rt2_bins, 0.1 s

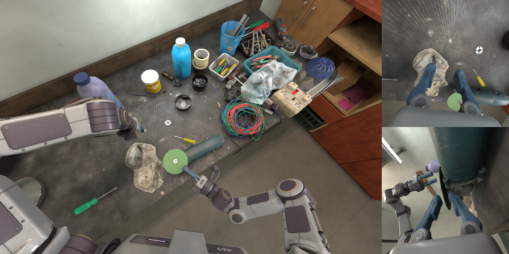R 268 32 69, 53 85 4, 2 4 -100, 13. L 381 242 155, 15 8 -98, 46 -89 0, 36. Base. Camera 216 6 690, 36 4 -93, 11 -99 0

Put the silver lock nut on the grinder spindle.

0 128 128 128 128 128 128 209 140 119 121 128 127 144 128 128 128 128
